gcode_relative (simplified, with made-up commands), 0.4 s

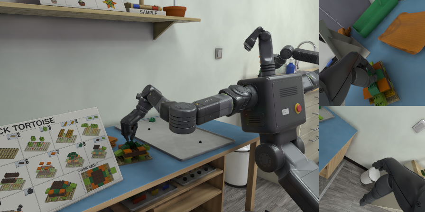R 319 -388 1003, 0 0 -100, 100 0 0, 96, tips 15 -12 123, 21 106 124, 4 106 125, -13 107 122, -28 104 102. L 361 584 831, 0 0 -100, -13 -99 0, 0, tips 15 -37 124, 16 -56 125, 6 -44 74, -10 -40 66, -22 -39 60. Base. Camera -657 1149 1254, 79 -57 -23, -58 -81 0

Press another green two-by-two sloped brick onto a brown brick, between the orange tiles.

T1 G91 G1 X-0.3 Y-0.9 Z-0.2
T2 G91 G1 X0.1 Y-0.3 Z-9.5
M100 (base) -0.1 0.0 0.0
